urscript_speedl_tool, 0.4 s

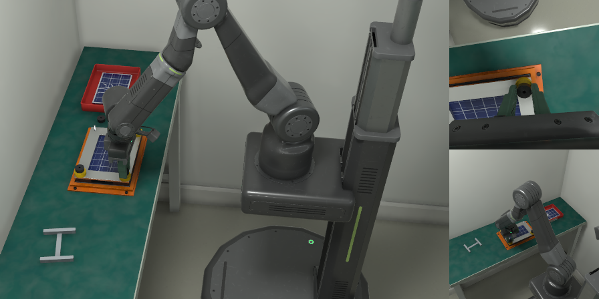R -216 1316 1341, 0 100 0, -13 0 -99, 24. Base. Camera 1376, 3 68 74, 100 -4 0

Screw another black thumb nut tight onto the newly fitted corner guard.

speedl(in_tool([-0.003, -0.002, 0.000, 0.00, -0.03, 1.64]), a=5)
rq_move(214)
set_base([0.000, 0.000, 0.000])
